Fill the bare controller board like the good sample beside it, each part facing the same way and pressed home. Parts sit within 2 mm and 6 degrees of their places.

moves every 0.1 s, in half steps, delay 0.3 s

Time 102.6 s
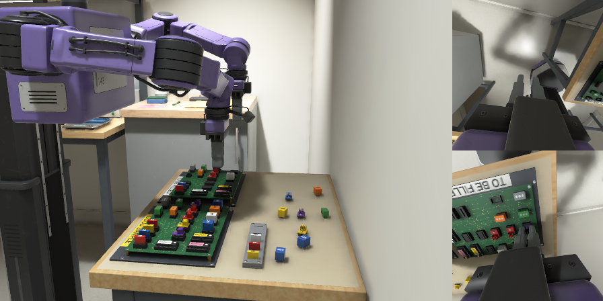C514 R496584527500600500514500599009e480510447 L511563593501600500486500401018e447485642

R500516500e497516499
R500522500
R500528500
R500530500
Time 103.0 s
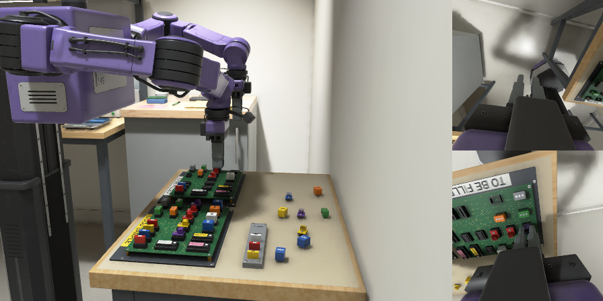C514 R496584527500600500514500599009e480511447 L511563593501600500486500401018e447485642

R500528500
R500512500
R500496500
R500494500
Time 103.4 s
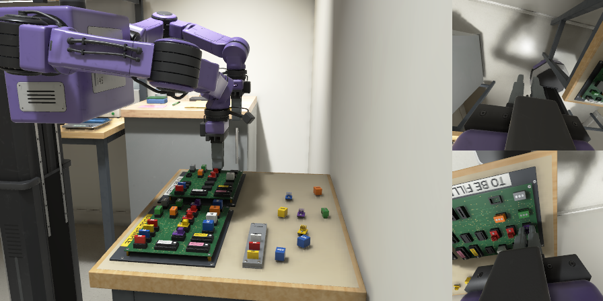C514 R496584527500600500514500599009e480512447 L510563593501600500486500401018e447485642

R500492500
hold
hold
hold
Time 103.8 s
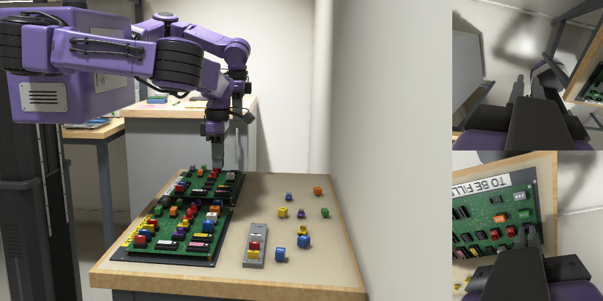C514 R496584527500600500514500599009e480511447 L511563593500600500486500401018e447485642

hold
R500492500500500500510
hold
hold
hold
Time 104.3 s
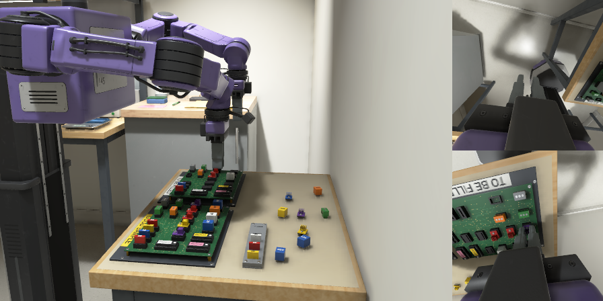C514 R496584527500600500514500599009e480511447 L511563593500600500486500401018e447485642

R500496500
R500482500
R505472491500506500500e500488489
R513474478500516500500
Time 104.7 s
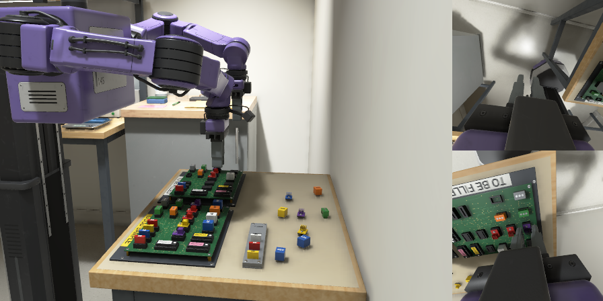C514 R496583527500600500514500599019e480510447 L511563593501600500486500401018e447485642

R530484451500534500506
R549492422500552500500
R566498396500570500500e486486428
R577500381500582500500e482484423
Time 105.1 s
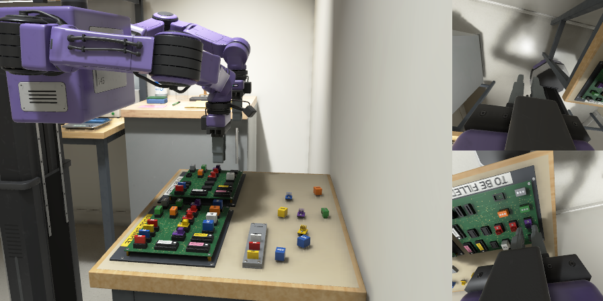C514 R498579525500600500519500598019e480508445 L511563593501600500486500401018e447485642

R583500372500590500500e479486425
R586500369498592501500e477486432
R585504367498592501500e475490437
R587514366498592501500e477498449
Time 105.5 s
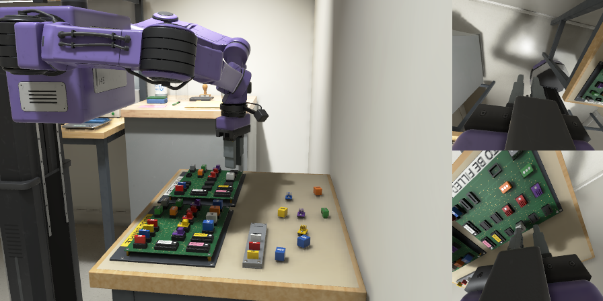C514 R509579509500600500556500583025e478506434 L511563593501600500486500401018e447485642

R585522367500592500500e482500460
R586526369500592500500e483504468
R581522373499588498500e489504478
R574512384497580499500e493506488
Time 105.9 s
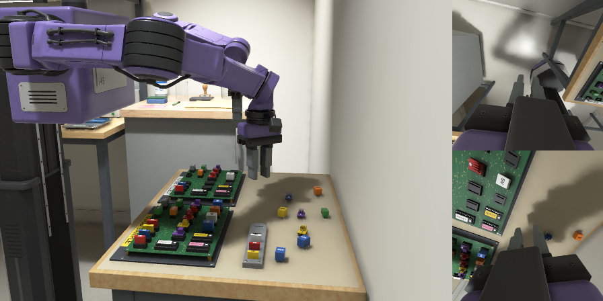C514 R524580487500600500591500542025e474504423 L511563593501600500486500401018e447485642

R561506405497566499500e499506496
R545504428500550500500
R529504454499532498500
hold
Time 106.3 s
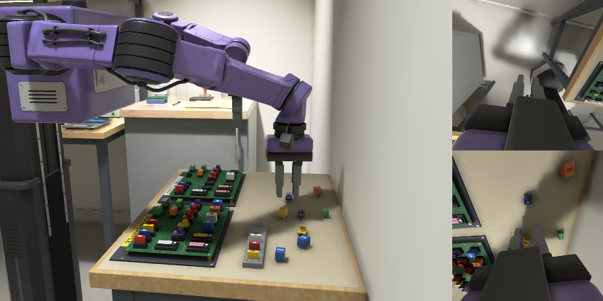C514 R539583464500600500599500488025e472505419 L511563593501600500486500401018e447485642

hold
R502500499
R501500502500500500500
hold
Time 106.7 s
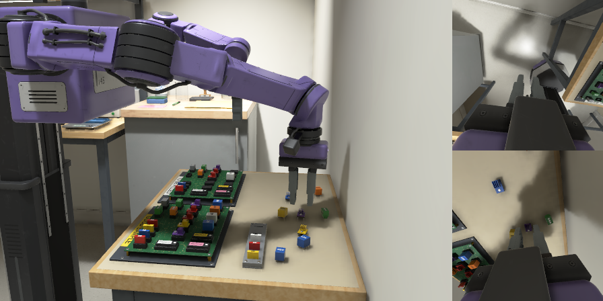C514 R542584458500600500597500474025e472505419 L511563593501600500486500401018e447485642

hold
R498512501
R498524501
R498530501
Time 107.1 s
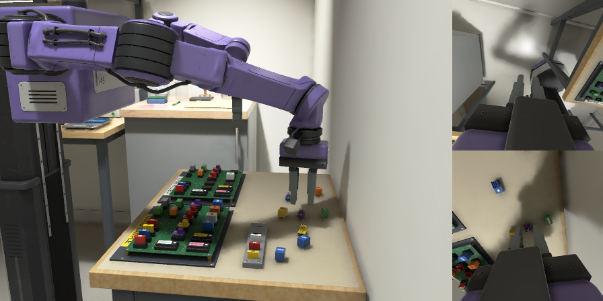C514 R543584458500600500596500474025e472505419 L511563593501600500486500401018e447485642

R500526500
R502516499
R500508500500500500475
hold
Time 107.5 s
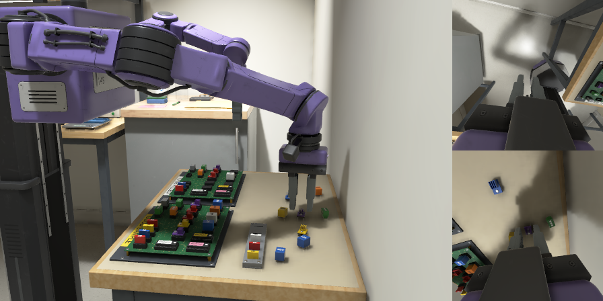C514 R542587458500600500596500474025e472507419 L511563593501600500486500401018e447485642

hold
R500502500
R500496500
R500472500
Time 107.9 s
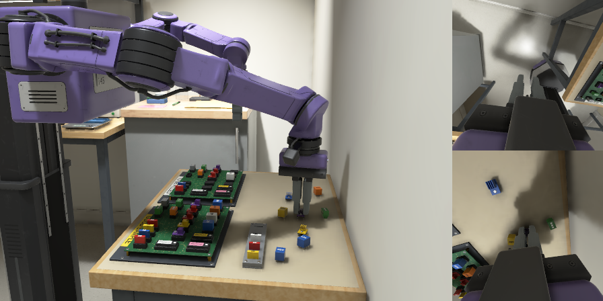C514 R542589458500600500596500474009e473508420 L511563593501600500486500401018e447485642

R498448501500502500500
R485446510500514500500e493472483
R462462524500530500500e489472477
R432478544500554500500e485472474
R405480564500576500500e483454474
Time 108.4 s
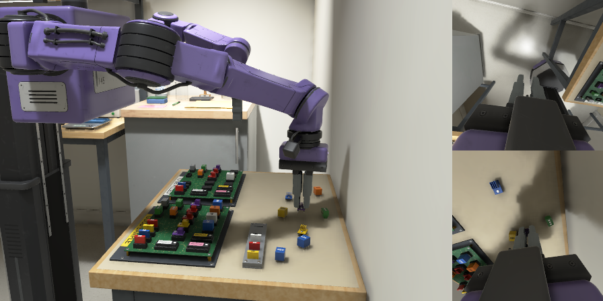C514 R542584459500600500596500473009e472505419 L511563593500600500486500401018e447485642

R381476580501596502500e482446477
R365472588501610502500e487436490
R358478593501616502500e493434503
R358488593501616502500e501436519
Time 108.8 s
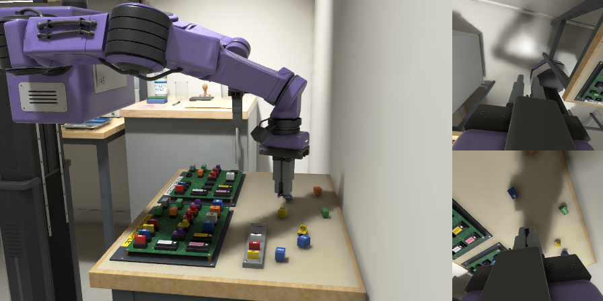C514 R531579466501600500583499444009e470500415 L511563593500600500486500401018e447485642

R367498587501608502500e507446529
R382502577501596502500
R407508559501574502500
R435516541501554502500
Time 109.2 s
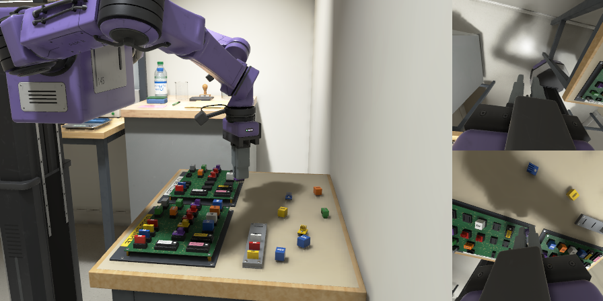C514 R505576483501600500524499403009e469487416 L511563593500600500486500401018e447485642

R462530524501530502500
R483538511e511518513
R495530504
R500516500
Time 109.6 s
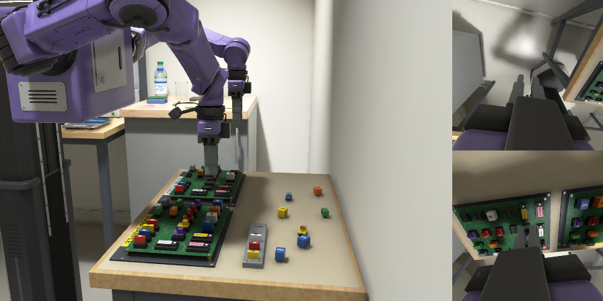C514 R492578491500600499488499401009e471482422 L511563593501600500486500401018e447485642

hold
hold
hold
R500506500
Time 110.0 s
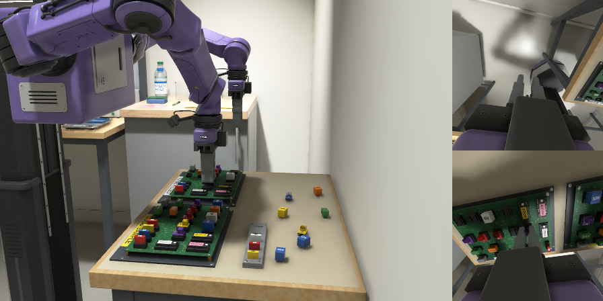C514 R491582492500600500486500401009e472484422 L511563593500600500486500401018e447485642

R502510499
R501512497
R500508496
R500506500
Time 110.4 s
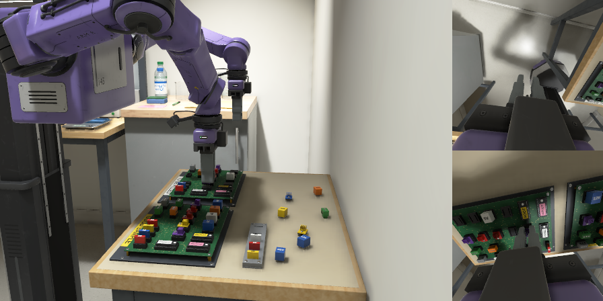C514 R491583492500600500486500401009e472485423 L511563593501600500486500401018e447485642

R500504504
R499510503
R500516500
R500524500
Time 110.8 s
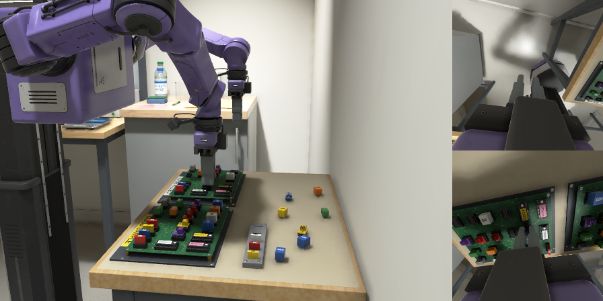C514 R491584492500600500486500401009e472485423 L511563593501600500486500401018e447485642

R500530500
hold
R500526500
R500512500
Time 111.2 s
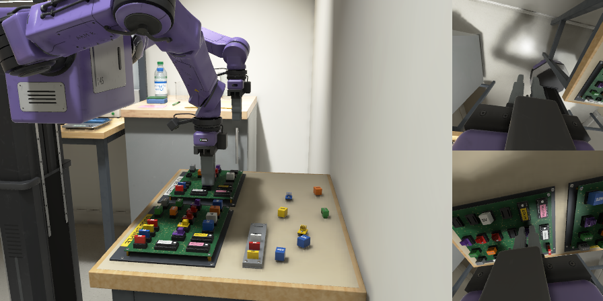C514 R491584492500600499486499401009e472485423 L510563593501600500486500401018e447485642

R500498500e498500494
R498494501e497500493
Re498500494
hold
hold
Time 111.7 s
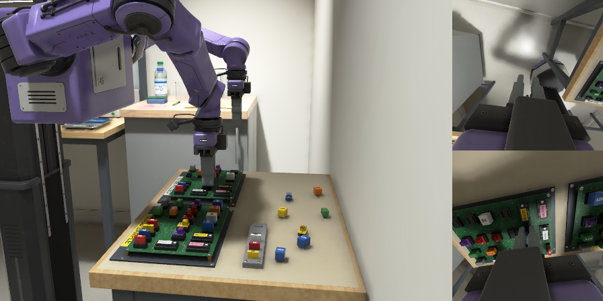C514 R491584492500600500486500401009e472485423 L511563593500600500486500401018e447485642

R498494501500500500500
hold
hold
hold
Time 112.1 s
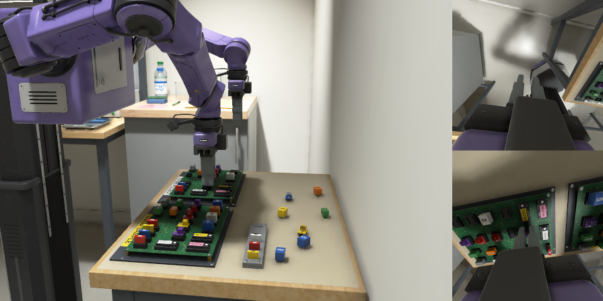C514 R491584492500600500486500401009e472485423 L511563593500600500486500401018e446485642

R500494500501500502510
hold
hold
hold
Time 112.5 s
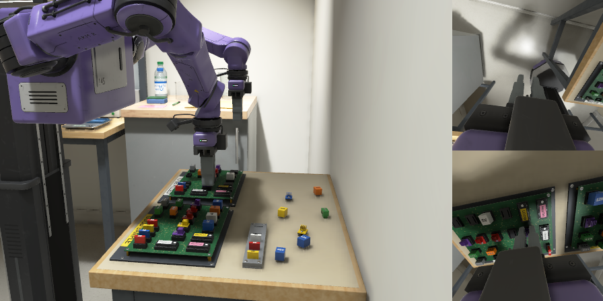C514 R491584492501600500486500401009e472485423 L511563593500600500486500401018e446485642

R500494500
R500480500
R506472493500496500500
R517474478500486500500
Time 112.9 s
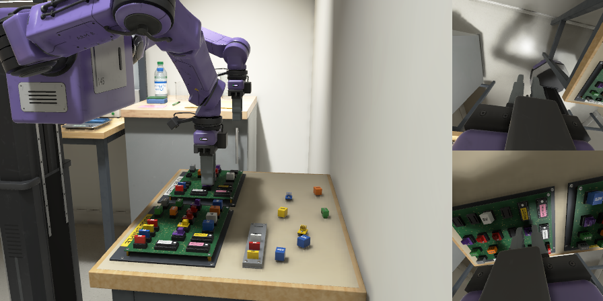C514 R491583492500600500486500401019e472485422 L511563593501600500486500401018e447485642

R538484455500470500506
R562492428500452500500e474522446
R583498405500438500500e471538438
R597500388500426500500e469544439
